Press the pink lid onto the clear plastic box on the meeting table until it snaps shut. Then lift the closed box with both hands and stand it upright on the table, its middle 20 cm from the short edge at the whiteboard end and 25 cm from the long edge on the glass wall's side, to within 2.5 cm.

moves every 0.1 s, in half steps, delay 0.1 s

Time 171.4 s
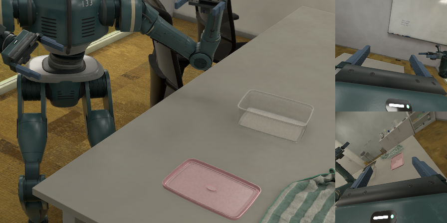C529 R429660588591516462459540418110e340712629 L530621622459506409409505542110e547689695

hold
L501504498502498501500
L504510493504496501493
L509522486508492502500
L515536480511486504490
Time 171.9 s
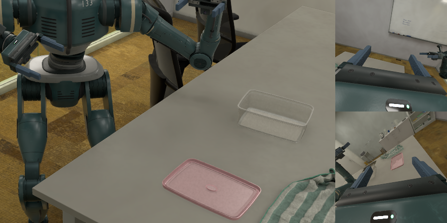C529 R429659588591516462459540418110e340712629 L531623621462509408408503539103e547690696

L520550471517482506500
L525562462520478509492
L528570459522476509500
L528574459525474508492
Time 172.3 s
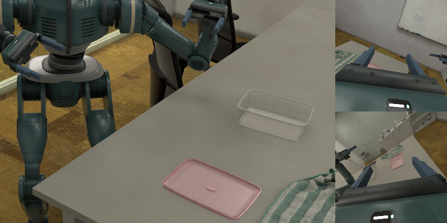C529 R429659588591516462459540418110e340712629 L537639612478523405403491521083e545692699

L528576459525474508500
L530576459525474508493
L530578459525474508500
L529578461523474507492
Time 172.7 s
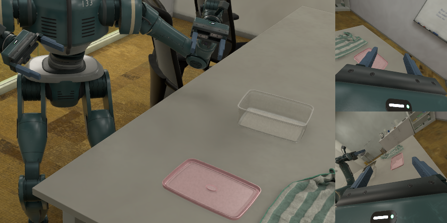C529 R429659588591516462459540418110e340712629 L543654604493538408401484501073e545691702

L529578461523474506500
L529576463523474506492
L528576465523474507500
L528576465523474507492e509488473
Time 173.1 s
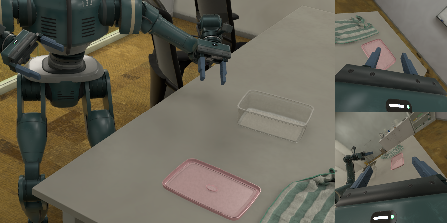C529 R429659588591516462459540418110e340712629 L549671595508553416404480479057e548687702

L528576467525474508500
L525576468525474508492
L524574470523474506500
L522572471523474506492
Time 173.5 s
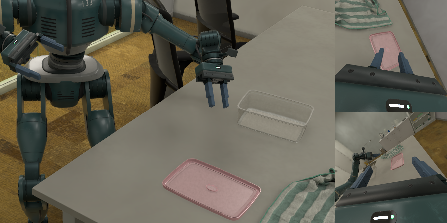C529 R429659588591516462459540418110e340712629 L555688588520569430412481456041e549686692

L521570475523474506500
L519568479523474506500
L519564481523474506500
L516562482522474505500
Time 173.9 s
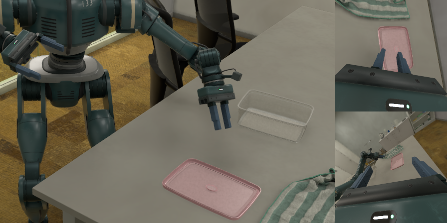C529 R429659588591516462459540418110e340712629 L560703583529581449424487436033e546689680

L515560486521474507500
L514556488523474507497
L509548490522476505500
L504538495518480504500e488494465
